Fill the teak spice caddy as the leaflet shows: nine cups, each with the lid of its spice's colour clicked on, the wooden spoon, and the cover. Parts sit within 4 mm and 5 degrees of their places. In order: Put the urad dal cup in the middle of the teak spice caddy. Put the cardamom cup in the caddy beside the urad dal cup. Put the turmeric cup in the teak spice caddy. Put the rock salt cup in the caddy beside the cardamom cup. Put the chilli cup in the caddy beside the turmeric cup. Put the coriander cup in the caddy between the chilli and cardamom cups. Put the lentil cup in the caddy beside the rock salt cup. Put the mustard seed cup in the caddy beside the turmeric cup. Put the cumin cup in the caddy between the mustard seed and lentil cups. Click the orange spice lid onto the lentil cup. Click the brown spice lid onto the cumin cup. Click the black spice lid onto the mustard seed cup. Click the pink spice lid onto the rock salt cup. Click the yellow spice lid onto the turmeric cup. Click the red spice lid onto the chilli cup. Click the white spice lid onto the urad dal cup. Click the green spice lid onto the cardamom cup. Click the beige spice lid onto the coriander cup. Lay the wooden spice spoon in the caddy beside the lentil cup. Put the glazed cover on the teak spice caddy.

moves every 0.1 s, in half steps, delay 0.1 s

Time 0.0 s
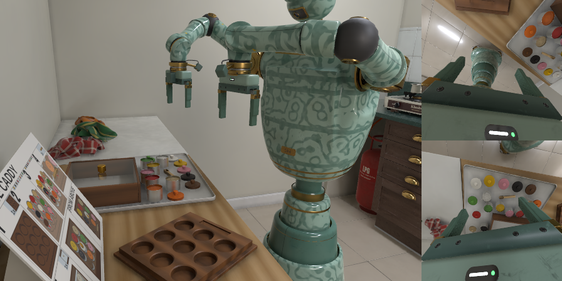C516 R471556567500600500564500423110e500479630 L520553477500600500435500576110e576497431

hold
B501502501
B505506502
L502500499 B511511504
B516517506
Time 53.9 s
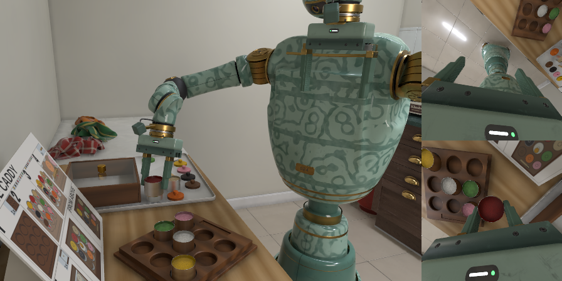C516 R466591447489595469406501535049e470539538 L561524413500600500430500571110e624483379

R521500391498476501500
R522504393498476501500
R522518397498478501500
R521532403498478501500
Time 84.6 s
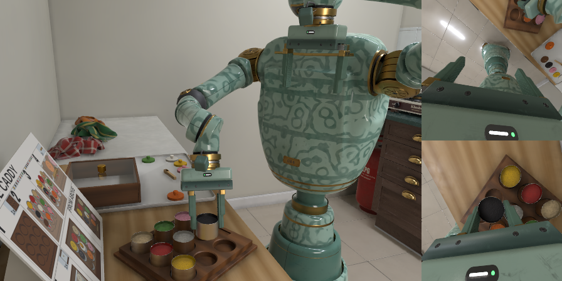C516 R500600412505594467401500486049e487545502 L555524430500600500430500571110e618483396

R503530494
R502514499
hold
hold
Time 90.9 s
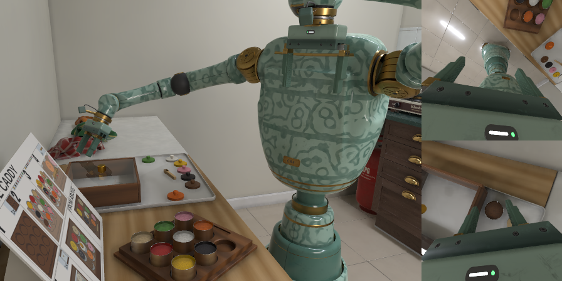C516 R383600544460580454425500566058e473538587 L555524430500600500430500571110e618483396

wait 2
R502510499500502500500
R502522499
R499536498
R499542498
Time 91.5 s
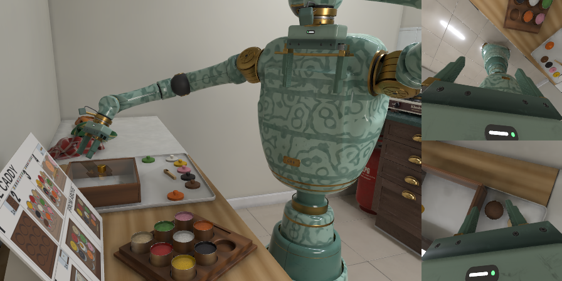C516 R383603543460580455426500567058e473541585 L555524430500600500430500571110e618483396

R501542497
R500534500
R501526502
R502520499
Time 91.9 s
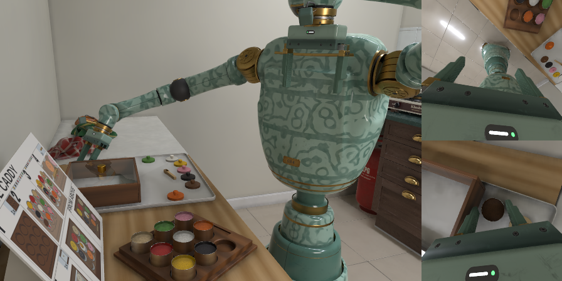C516 R383610543460580455426500567058e473544582 L555524430500600500430500571110e618483396

R501512502
R500506500
hold
R500500500
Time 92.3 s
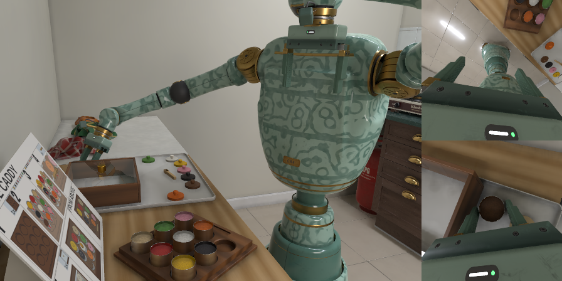C516 R383613543460580455426500567058e473546580 L555524430500600500430500571110e618483396

hold
R500498500500500500460
R500498500500500500460
R503500501500500500460
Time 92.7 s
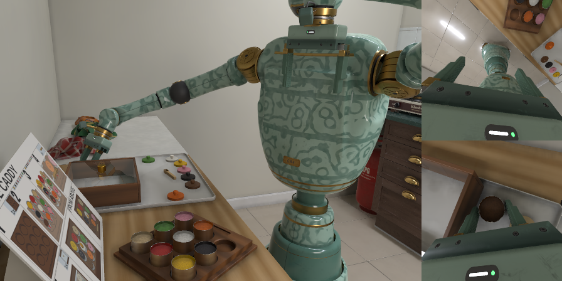C516 R383614543460580455426500567049e472546580 L555524430500600500430500571110e618483396

R503498501500500500490
R501488502500500500490
R500468500500500500490
R500444500
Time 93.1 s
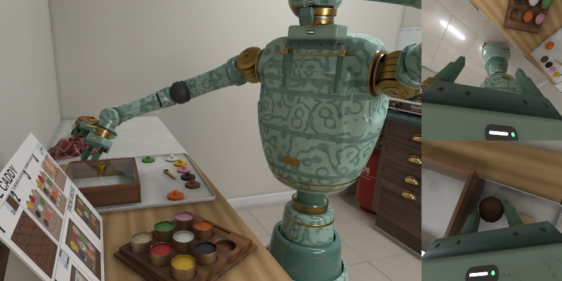C516 R383613543460580455426500567049e473546580 L555524430500600500430500571110e618483396

R502422499500494500500
R507408496500490500500
R512396489500486500500
R527400474500484500500
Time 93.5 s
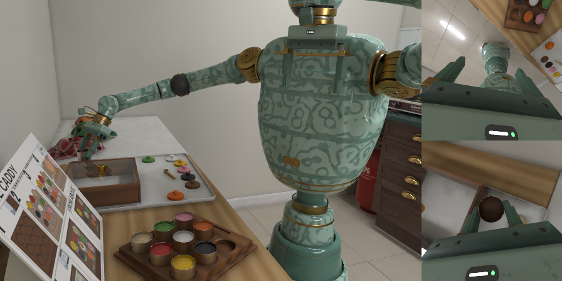C516 R384596543462580454423500564049e473535589 L555524430500600500430500571110e618483396

R548414454500482500500
R565440436500482500500
R576468425497482499500
R582488420497482499500
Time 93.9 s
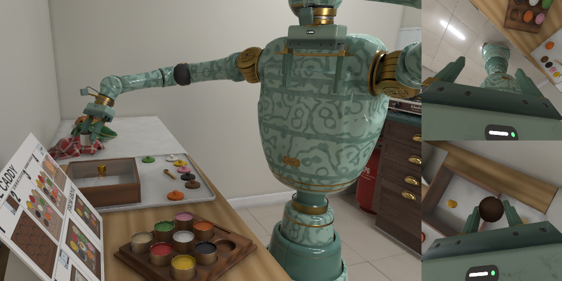C516 R392581534466580450417499555049e475529594 L555524430500600500430500571110e618483396

R584496419499482498500
R585498418499482498500
R585498418499484498500
R585498418498484501500
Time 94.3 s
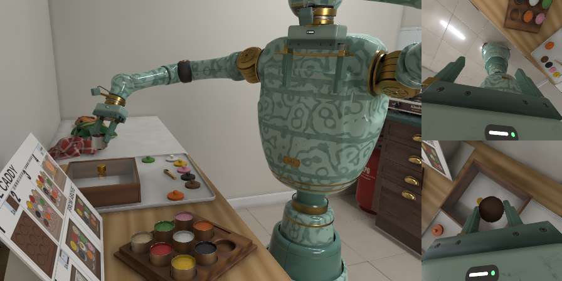C516 R409580518473580446410500545049e476527597 L555524430500600500430500571110e618483396

R585498418498482501500
R584498419500482500500
R584498419499482498500
R582498420499484498500
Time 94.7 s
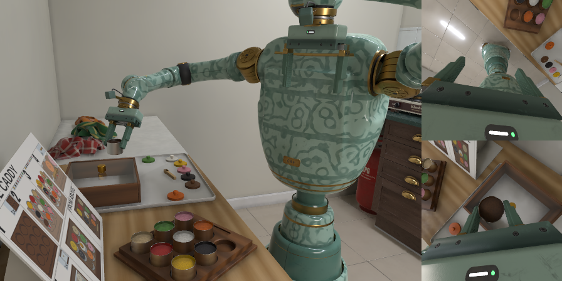C516 R429580499480580443405499532049e474531592 L555524430500600500430500571110e618483396

R582498420500484500500
R584498419500484500500
R584496419498482501500
R585498421497482499500e484526440
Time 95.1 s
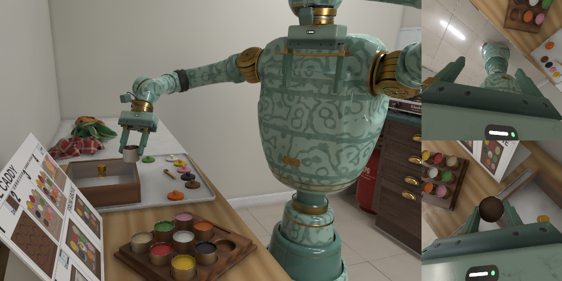C516 R446580482487580441402500521049e471538583 L555524430500600500430500571110e618483396

R585496421497484499500
R583496422500484500500
R583498422500484500500
R583498422500484500500
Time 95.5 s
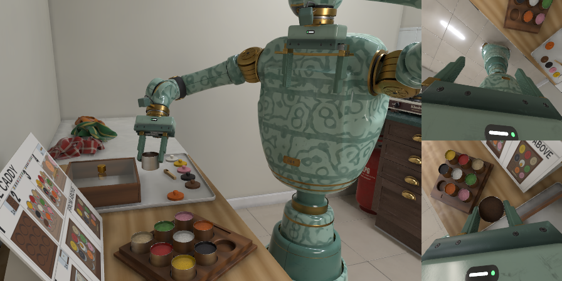C516 R461580467494580440401500510049e468542572 L555524430500600500430500571110e618483396

R585498421500482500500
R586498423500482500500
R586498423500484500500
R583498422498484501500
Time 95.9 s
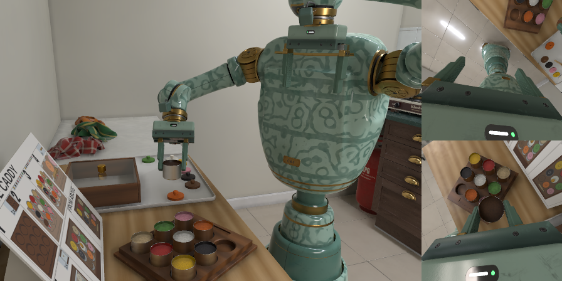C516 R481580449502580440400500496049e468548550 L555524430500600500430500571110e618483396

R583498422497484499500
R582506424499484498500
R581518427500484500500
R572542435498482501500
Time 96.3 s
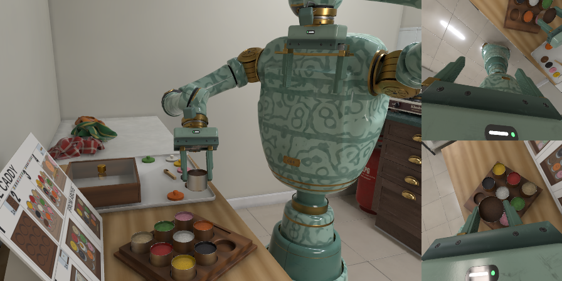C516 R496580435509580440401500486049e471550535 L555524430500600500430500571110e618483396

R559570448498482501500
R540584465500484500500
R527582479500488500500
R518568488497490499500
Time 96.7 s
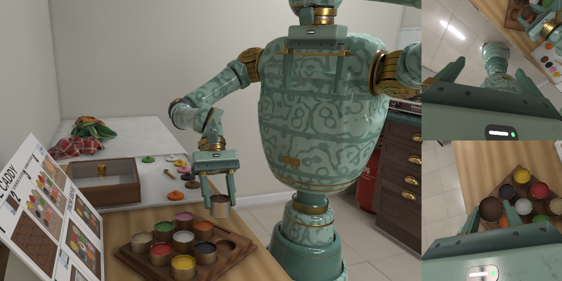C516 R509595422516580442404500473049e480558522 L555524430500600500430500571110e618483396

R511552492497494499500
R504532495
hold
R501502502
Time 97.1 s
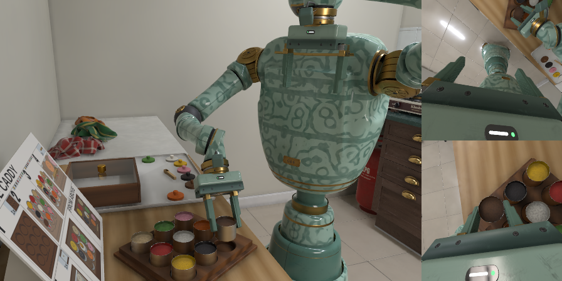C516 R511605420519579442405500470049e483561522 L555524430500600500430500571110e618483396

hold
hold
hold
R498510501
R498522501
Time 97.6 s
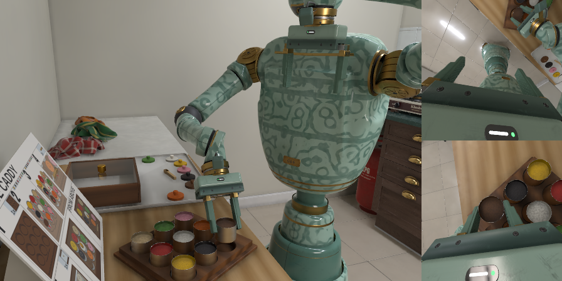C516 R511605420518579442405500470049e483561522 L555524430500600500430500571110e618483396

R500526500
R500524500
R501520502
R501516502
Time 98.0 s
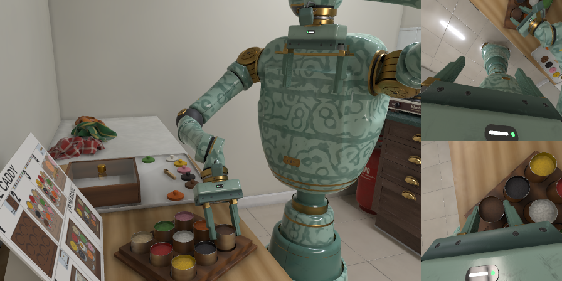C516 R511610420518579442405500470049e485564523 L555524430500600500430500571110e618483396

R501512502
R501508502
R501504502
hold
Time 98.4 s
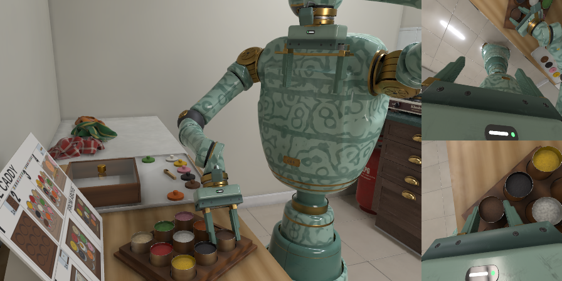C516 R511613420518579442405500470049e486564523 L555524430500600500430500571110e618483396

hold
R501500502503500501510
R501500502503500501509
hold
hold
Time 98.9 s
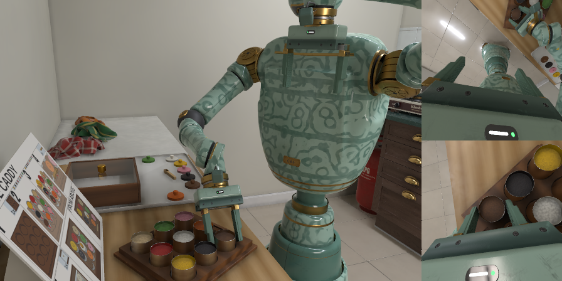C516 R511613421518580443405500470058e486564522 L555524430500600500430500571110e618483396

R500488500
R500470500
R495452507
R489440522505504502500
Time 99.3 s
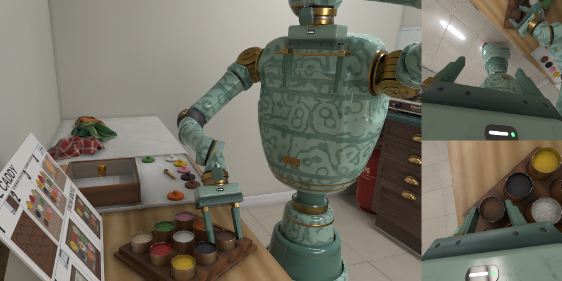C516 R511611421518580443405500470058e485563522 L555524430500600500430500571110e618483396

R479446545514508504500
R464466573521510505500
R453486595523510506478
R451498603525512505500
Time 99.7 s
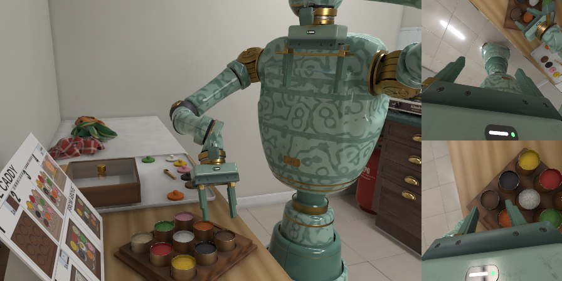C516 R506600429513585449403500474058e478556526 L555524430500600500430500571110e618483396

R451502603525512505500
R451502603525512505500
R451504603527512504500
R452504605527514504500
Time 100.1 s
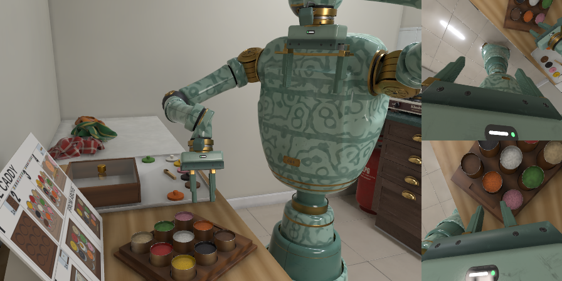C516 R496600450506592462402500483036e470550539 L555524430500600500430500571110e618483396

R452502605527512504500
R452504605526512502500
R454510604528512501500
R454516604528514501500
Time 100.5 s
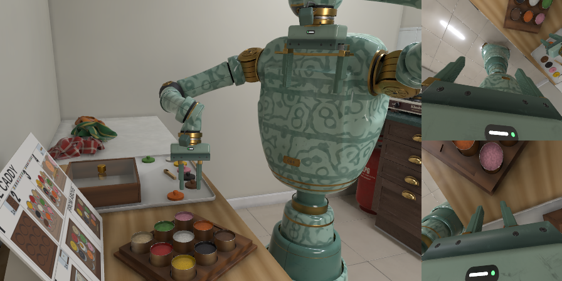C516 R485601474501598481400500493036e466542556 L555524430500600500430500571110e618483396

R460526594525512500500
R467534579521510500500
R475536559516508500500
R484532538512504501500
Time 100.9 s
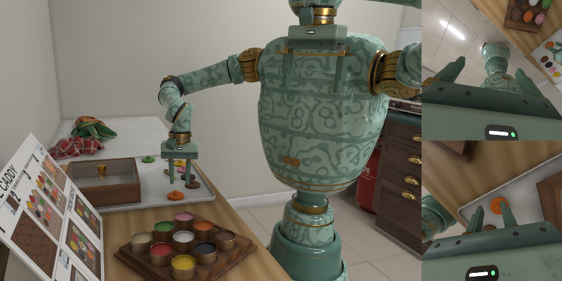C516 R478606490500600495400500500036e466540563 L555524430500600500430500571110e618483396

R491522521506502499500
hold
R499502503
hold
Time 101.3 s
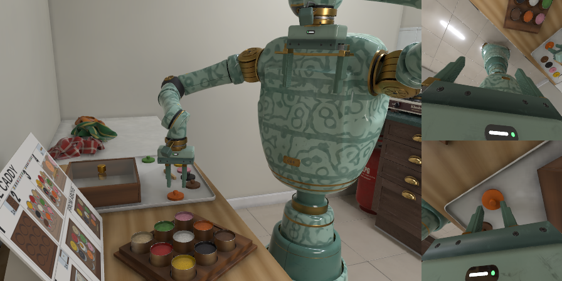C516 R475610496501600501400501502036e466540565 L555524430500600500430500571110e618483396

hold
R500514500
R498528501498502501500
R498532501
R498526501
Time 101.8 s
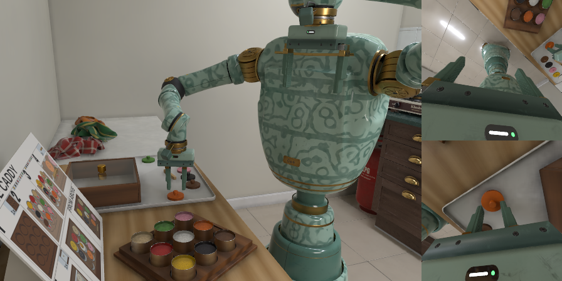C516 R475613496500600500400500503036e467542565 L555524430500600500430500571110e618483396

R500518500
R500510500
hold
R500502500501500502464
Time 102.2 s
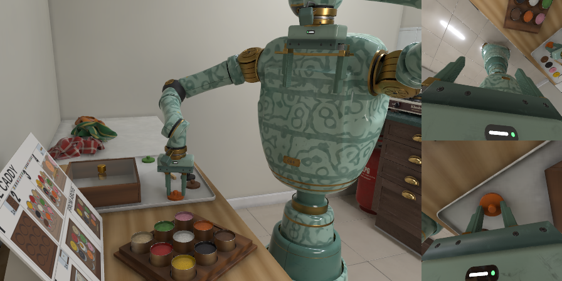C516 R475617496500600500400500503036e467544565 L555524430500600500430500571110e618483396

hold
hold
hold
R501498502
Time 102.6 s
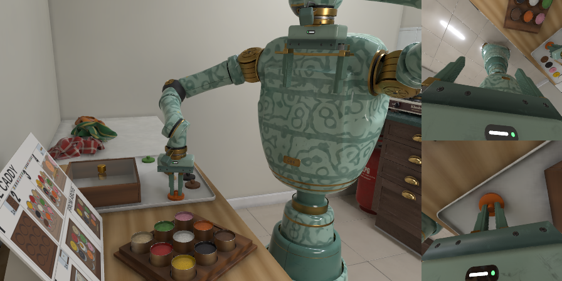C516 R475617496500600500400500503014e467544565 L555524430500600500430500571110e618483396

R501482502500500500500
R499458498
R503434489
R510422472
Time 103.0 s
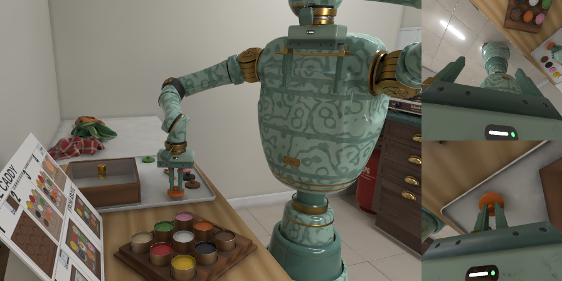C516 R475612496500600500400500503014e467542565 L555524430500600500430500571110e618483396

R523436440
R534458411
R540478392
R541492390
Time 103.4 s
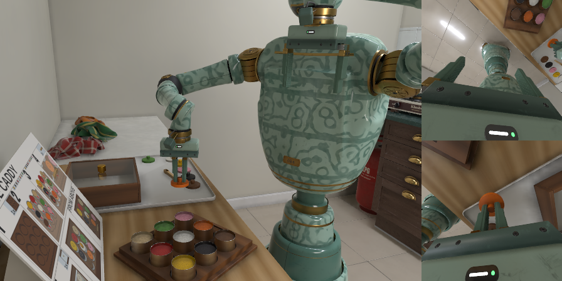C516 R481600479500600501400500503014e465539548 L555524430500600500430500571110e618483396

R543498389498500501500
R541500390
R543498389e539512391
R542500392
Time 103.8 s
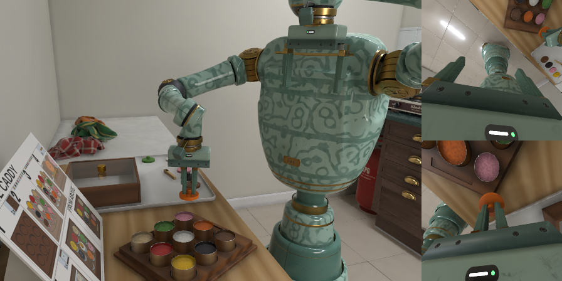C516 R489600456500600501400500503014e471541525 L555524430500600500430500571110e618483396

R537504403
R529506419
R521510441
R515512460
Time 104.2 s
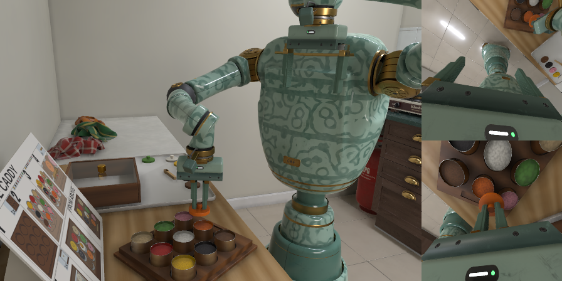C516 R496601440500600501400500503014e478541511 L555524430500600500430500571110e618483396

hold
R502502495
R500500500
hold
R500500500
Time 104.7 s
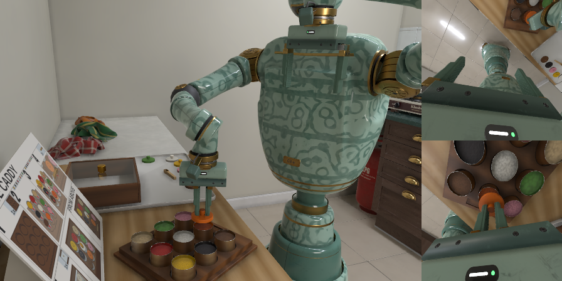C516 R497602436500600500400500503014e482542506 L555524430500600500430500571110e618483396

R502504492
R507510483
R506518486
R503522494
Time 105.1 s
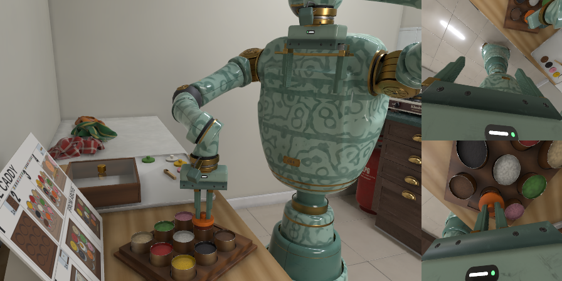C516 R498604434500600500400500503014e484542504 L555524430500600500430500571110e618483396

R500520500
R501516502
R500514500
R501514502e501496497
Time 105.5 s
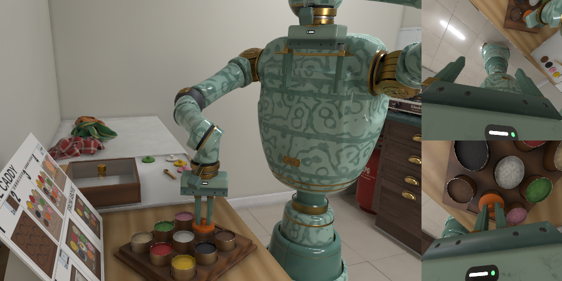C516 R498607433500600500400500503014e485544504 L555524430500600500430500571110e618483396

R501518502
R501520502
hold
hold
hold
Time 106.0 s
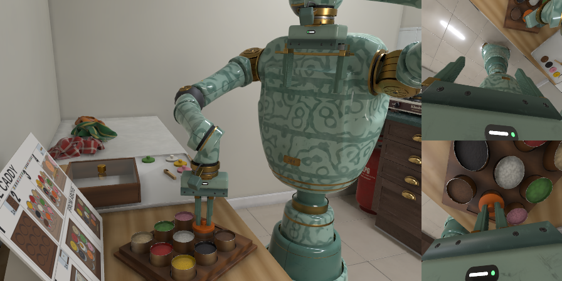C516 R498608433500600500400500503014e485543503 L555524430500600500430500571110e618483396

R500510500
R500502500502500499514
hold
R500500500
hold
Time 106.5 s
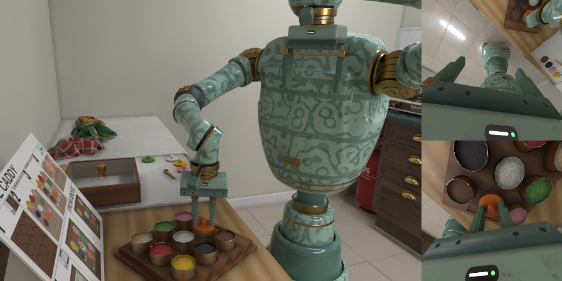C516 R498608433500600500400500503028e485542503 L555524430500600500430500571110e618483396

R501498502
R499482503
R498464510498498501500
R495464537496488502500
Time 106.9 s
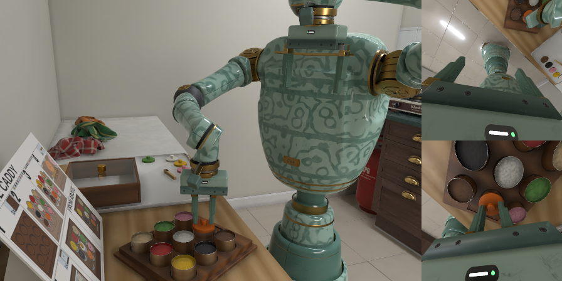C516 R498605433500600500400500503028e485542503 L555524430500600500430500571110e618483396

R491480568496476500500
R485492592495468498500
R485496603492464498500
R485498608492462498500
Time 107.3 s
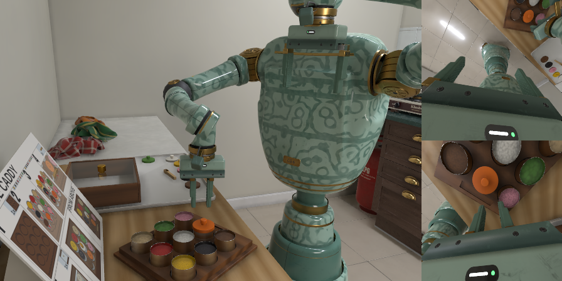C516 R495601448500600496401499486028e475539515 L555524430500600500430500571110e618483396

R485500608494460497508
R487502607495462496500
R488502609494462494500
R486500610493462495500
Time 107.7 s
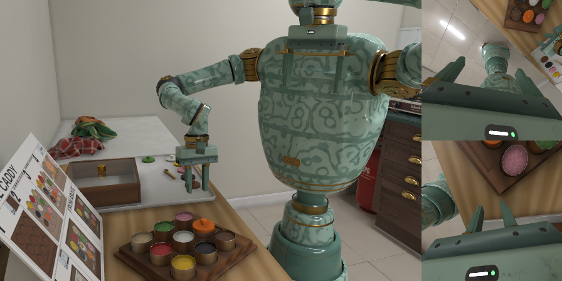C516 R492601472505599490410500456036e465538545 L555524430500600500430500571110e618483396

R486500610493462495500
R488500609494462494500
R488502609496462493500
R487508607496460493500
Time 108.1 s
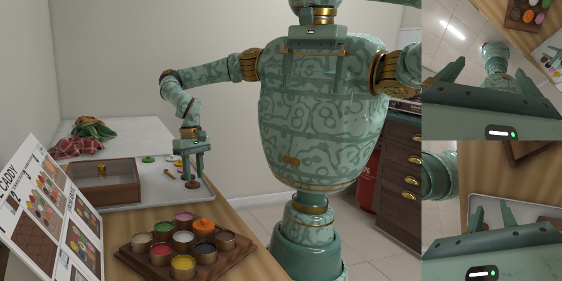C516 R490601492510599486423499436036e465534564 L555524430500600500430500571110e618483396

R488518604496462493500
R491526589496468493500
R493532572497474495500
R495532550498480496500
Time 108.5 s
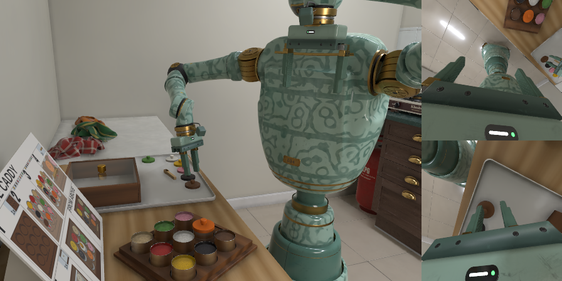C516 R487605512518597486441500419036e470529586 L555524430500600500430500571110e618483396

R496528531501488497500
R499516514
R500504504500498500500
hold
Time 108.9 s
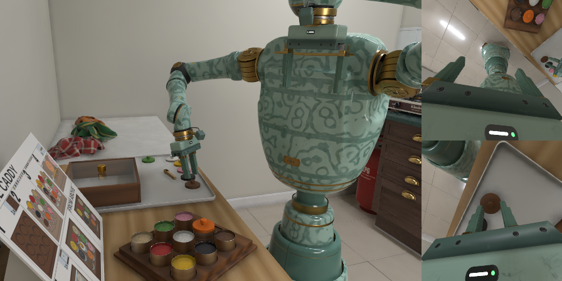C516 R486610517520597488448500415036e472529591 L555524430500600500430500571110e618483396

R500498500
R501502502
R504516503499502498500
R507528505
R506530506
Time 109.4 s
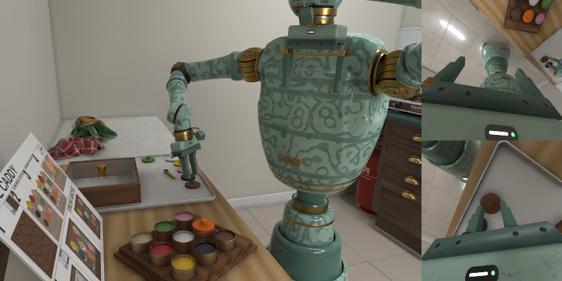C516 R487611518521597487448500415036e473529591 L555524430500600500430500571110e618483396

R502526504
R500518500
hold
R500502500
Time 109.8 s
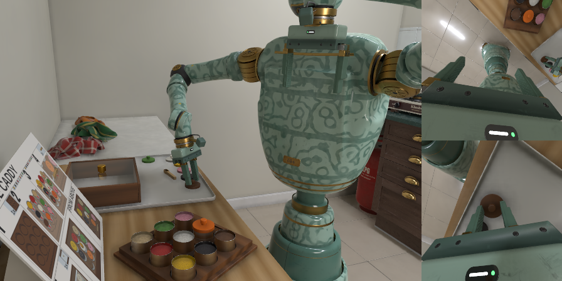C516 R487617518521597487447500415036e472531590 L555524430500600500430500571110e618483396

R500502500500500500464
hold
hold
hold
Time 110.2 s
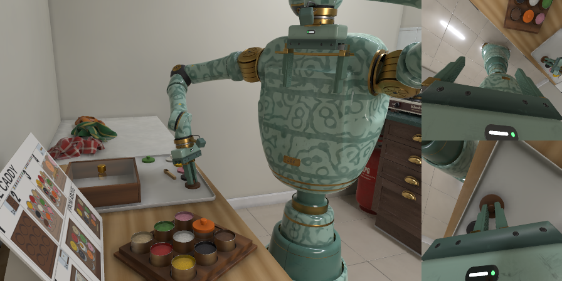C516 R487617518521597487447500415014e472531590 L555524430500600500430500571110e618483396

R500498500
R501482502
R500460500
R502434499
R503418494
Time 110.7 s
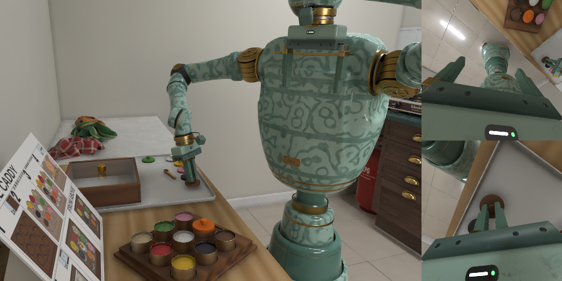C516 R487611518521597487447500415014e473528592 L555524430500600500430500571110e618483396

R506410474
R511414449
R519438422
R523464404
